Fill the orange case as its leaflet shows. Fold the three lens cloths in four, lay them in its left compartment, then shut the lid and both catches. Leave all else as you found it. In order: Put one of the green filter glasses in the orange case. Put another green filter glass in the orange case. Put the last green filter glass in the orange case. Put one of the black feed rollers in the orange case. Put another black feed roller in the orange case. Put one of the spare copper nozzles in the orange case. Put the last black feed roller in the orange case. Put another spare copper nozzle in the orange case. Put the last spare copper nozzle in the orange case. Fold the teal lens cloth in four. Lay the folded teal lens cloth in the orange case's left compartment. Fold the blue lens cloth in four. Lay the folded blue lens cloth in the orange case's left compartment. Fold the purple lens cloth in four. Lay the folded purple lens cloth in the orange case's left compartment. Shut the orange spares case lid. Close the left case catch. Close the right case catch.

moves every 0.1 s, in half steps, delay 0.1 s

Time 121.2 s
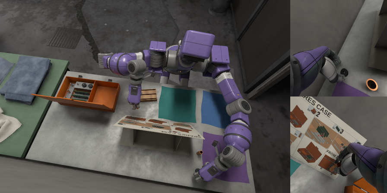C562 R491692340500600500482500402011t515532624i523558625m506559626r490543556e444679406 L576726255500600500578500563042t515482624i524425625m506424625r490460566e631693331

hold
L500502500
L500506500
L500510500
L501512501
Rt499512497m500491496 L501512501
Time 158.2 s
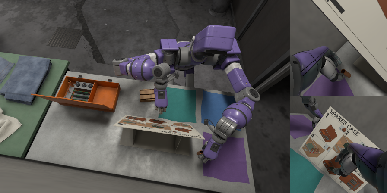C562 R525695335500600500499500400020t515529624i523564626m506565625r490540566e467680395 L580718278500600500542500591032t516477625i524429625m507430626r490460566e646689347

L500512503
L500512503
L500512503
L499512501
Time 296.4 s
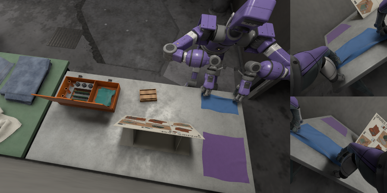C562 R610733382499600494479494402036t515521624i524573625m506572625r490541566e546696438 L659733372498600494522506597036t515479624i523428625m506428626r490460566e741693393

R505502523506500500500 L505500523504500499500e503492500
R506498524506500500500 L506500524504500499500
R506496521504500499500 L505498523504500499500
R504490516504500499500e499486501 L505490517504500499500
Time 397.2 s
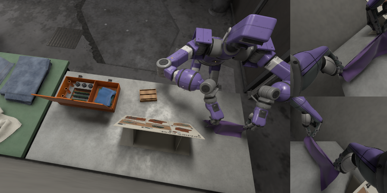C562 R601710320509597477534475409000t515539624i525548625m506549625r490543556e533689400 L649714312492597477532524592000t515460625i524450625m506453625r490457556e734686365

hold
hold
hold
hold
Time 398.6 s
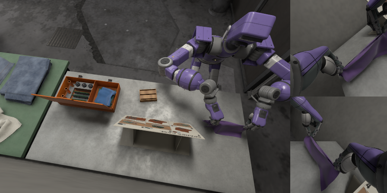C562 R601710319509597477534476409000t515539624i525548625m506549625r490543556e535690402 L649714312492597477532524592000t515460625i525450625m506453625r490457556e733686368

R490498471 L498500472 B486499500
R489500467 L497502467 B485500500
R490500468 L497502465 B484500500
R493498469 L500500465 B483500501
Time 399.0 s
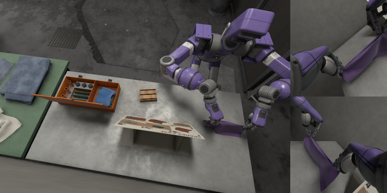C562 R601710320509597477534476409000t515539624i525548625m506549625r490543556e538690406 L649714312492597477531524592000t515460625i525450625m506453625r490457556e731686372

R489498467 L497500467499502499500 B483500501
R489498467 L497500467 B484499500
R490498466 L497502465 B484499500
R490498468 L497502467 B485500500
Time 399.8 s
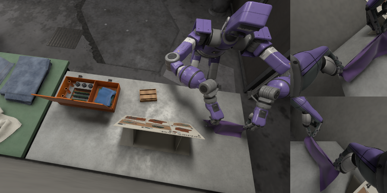C562 R601710320509597477535476409000t515539624i525548625m506549625r490543556e547690412 L649714312493597477532524592000t515460625i525450625m506453625r490457556e726687382

R492498483 L502500482 B491499500
R494500484 L502502485 B493499500
R492500488 L502500487 B495500500
R493500493 L502502490
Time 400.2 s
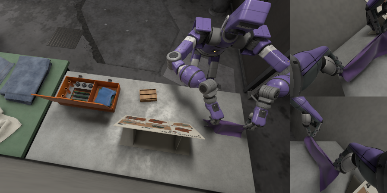C562 R601710320509597477535476409000t515539624i525548625m506549625r490543556e550689414 L649714312493597477532524592000t515460625i525450625m506453625r490457556e725686385

R496498496 B499500500
hold
hold
hold
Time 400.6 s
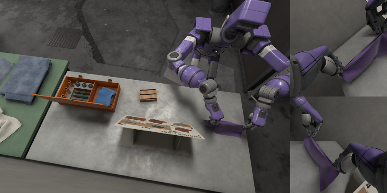C562 R601710320509597477535476409000t515539624i525548625m506549625r490543556e550689414 L649714312493597477532524592000t515460625i525450625m506453625r490457556e724686385

R500500500 L500500500
hold
hold
hold
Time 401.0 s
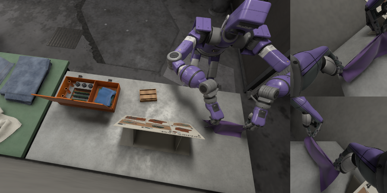C562 R601710320509597477535475409000t515539624i525548625m506549625r490543556e550689414 L649714312493597477532524592000t515460625i524450625m506453625r490457556e724686385

hold
hold
hold
hold
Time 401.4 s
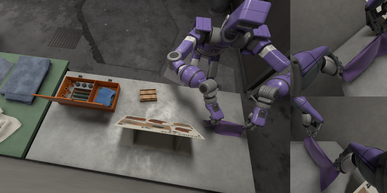C562 R601710320509597477535476409000t515539624i525548625m506549625r490543556e550689414 L649714312493597477532524592000t515460625i524450625m506453625r490457556e724686385

R510516561 L512506560
R519532618 L519510618
R520534628 L520514628e567506534
R516528597 L516516597e546502526
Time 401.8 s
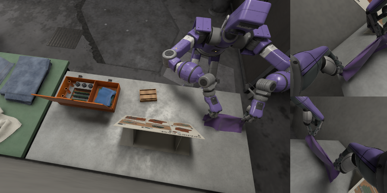C562 R603714335508597476535475410000t515539624i525548625m506549625r490543555e543692421 L651715328493597476532525591000t515460625i524450625m506453625r490457556e731687388

R512522560 L510518561e526500517
R506512536 L506512536
R504504519 L504506519
R501502507
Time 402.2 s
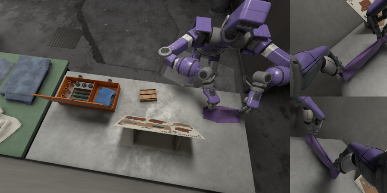C562 R606718347509597477535475410000t515539624i525548625m506549625r490543555e537694428 L653718339493597476532525591000t515460625i524450625m506453625r490457556e738687392

hold
hold
hold
R500500503500502500500 L500500503
R500504506500506500500 L501504507500498500500
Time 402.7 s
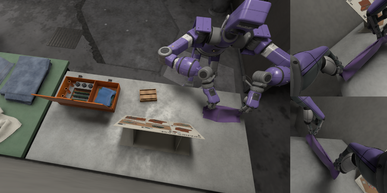C562 R606718348509597477535475409000t515539624i525548625m506549625r490543555e537694429 L653719340493597477532524592000t515460625i524450625m506453625r490457556e738687393

R501508510500510500500 L502508511499496501500
R504510513499514499500 L502512514499494501500
R504510516497516500500 L505514517499494501500
R502512517499518501500 L503516521499494501500
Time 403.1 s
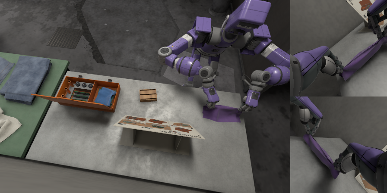C562 R606720349508597476528475407000t515539624i525548625m506549625r490543555e537694429 L654720342493597476529525592000t515460625i524450625m506453625r490457556e738688393

R504514519499520501500 L503516521497492500500
R505514517499520499500 L502516520497492500500
R505514517499518499500 L502516520499492501500
R504514519499518501500 L503516521499492501500
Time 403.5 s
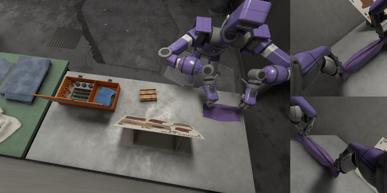C562 R607722353504596474515473405000t515539624i525547625m506548625r490543555e537696428 L654723346494596474524527593000t515460625i524450625m506453625r490457556e739690393

R504514519499520501500 L503514521499492499500
R504514519499520501500 L503516521499492499500
R504514516499520501500 L503516521499492501500
R504514516499520501500 L503514521499494501500
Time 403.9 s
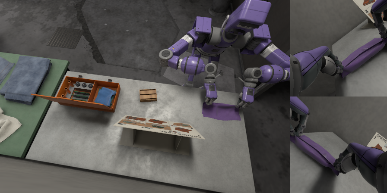C562 R607725357500596472501472404000t515539624i525547625m506548625r490543555e539698427 L655727351495596472519528594000t515460625i524450625m506453625r490457556e738692393

R505514520499520499500 L503512521497496500500
R503514521499518499500 L503512524496498501500e501502501
R505514526497512500500 L503512521496500501500
R506514527496506501500 L504508519497500500500
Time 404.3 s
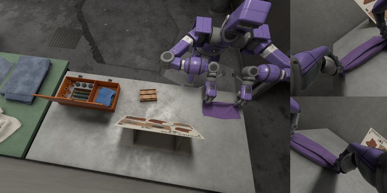C562 R608728361497596471487471405000t515540624i524547625m506548625r490543555e541700424 L656729356495595470515530594000t516460625i524450625m506453625r490457556e738694393

R505514526496502501500 L502508514
R502512520497500503500 L501506510497500500500
R501506510499500501500
R501502504 L501502501500500500500
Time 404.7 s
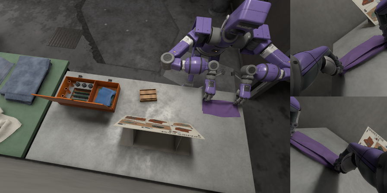C562 R609731366495595468485468406000t515540624i524547625m506548625r490543555e542703424 L656731358495595468515533593000t515460625i524450625m506453625r490457556e739695393

hold
hold
hold
Rt503528486i495488494m499488492r500500501 L500500503t503468485i495513494m498512492r500500501
R500500503503500500500t501510495i499503500m500503498r500499504 L501500504503500500500t501488494i499498499m500497497r500501504
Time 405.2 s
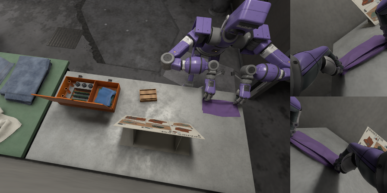C562 R609731366495595468485468407000t515540624i524547625m506548625r490543555e542703424 L656731359495595468515532593000t515460625i524450625m506453625r490457556e739695393

R501500507506500500500t500487500i502521502m500516500r500497507 L501500507507500499500t500512499i501483500m500482500r500500507
R501500510507500499500t500478501i501521501m501520501r500499506 L501500507509500498500t500522500i502481500m500474501r500502508
R502500511509500498500t499476502i499519500m501521501r500499506 L501500510509500498500t498527500i500482499m499475501r500502506
R501500513510500499500t500487501i499511499r500500504 L501500513510500499500t499517500i500489499m500487500
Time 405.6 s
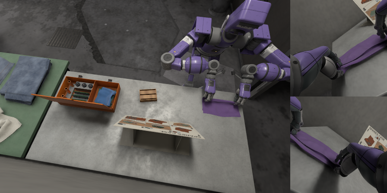C562 R609731368496596472485472405025t515526624i524567627m506565625r490541562e542702424 L657731360496596472515528595025t516472624i524432626m506433625r490459564e739695393

R502500514511500498500t500496500i500505499m500506500 L502500514510500499500t500505500i500496500m500497500
R502500514511500498500 L502500514511500498500t500499500r500500501
R502500514510500499500t500501500 L502500514511500498500
R504500513510500499500 L502500514511500498500
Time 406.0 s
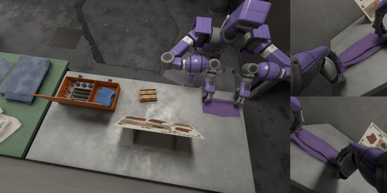C562 R609731371497598479484479404041t515518625i524574626m506574625r490541566e542701424 L657731363497598479516522596042t515482624i523426626m506425625r490460566e739694393

R502500511510500499500 L502500511510500499500
R501500510510500499500 L501500510507500499500
R501500507507500499500 L501500507507500499500
R501500504504500499500 L500500506
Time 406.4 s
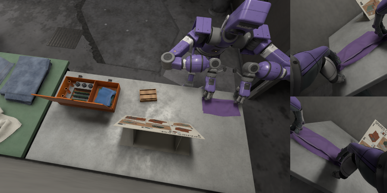C562 R610731374498599486484486402040t515519625i524575626m506574625r490541566e542701423 L658731366498599486516514598041t515481624i523426626m506426625r490460566e739693393

R500500503
hold
hold
hold
R500494500 L501492499504504499500t500505501i500495500m500495500
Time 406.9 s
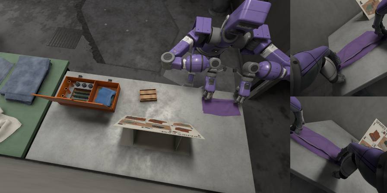C562 R610731375498599488484487402040t515519625i524575626m506574625r490541566e542701423 L658731367498599488516513598041t515481624i523426626m506426625r490460566e738693393

R499484499503500500500 L500482497507508499500
R497472497507500499500 L500470494511512498500e511474506
R497466497507500499500 L499464493513516496500t500501500
R497458497509502498500 L495462491513522496500
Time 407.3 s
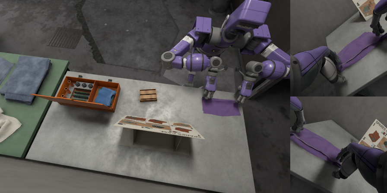C562 R610727374499600491484491402040t515519625i524575626m506574625r490541566e542699422 L658727366499600494523506597050t515486625i523421626m506421626r490460566e739690394

R496454496510502499500 L490468493511528498500
R493454495510500499500e503466494 L485478489507530499500
R486458497510500499500e496458504 L479488489501532499500
R477464499507500499500e485456516 L476494489500532500500
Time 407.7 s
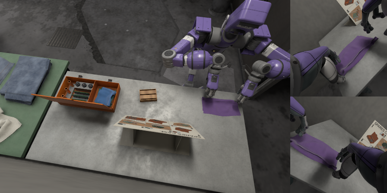C562 R609718374500600497483497401040t515519625i524575626m506574625r490541566e543692421 L655721365500600501542499591050t515485625i523421626m506421626r490460566e740686394

R472470502504498499500e481470523 L476494489499532501500
R462476503501496499500 L478496491499532501500
R456482502500496500500 L476496489500532500500
R455486504500496500500 L476496489501532501500
